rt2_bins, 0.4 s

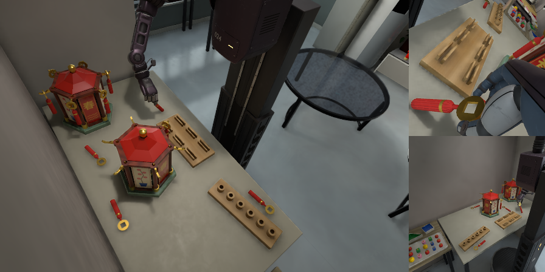R 252 -257 102, 0 0 -100, 0 100 0, 23, tips 13 14 105, 13 63 105, 5 37 61, -8 34 54, -18 33 49. Base. Camera 632 480 910, -45 -43 -78, -79 60 12

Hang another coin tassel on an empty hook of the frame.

0 128 128 154 128 128 128 190 128 128 128 128 128 128 128 128 128 128 128 128 128 128 128 128 128 128
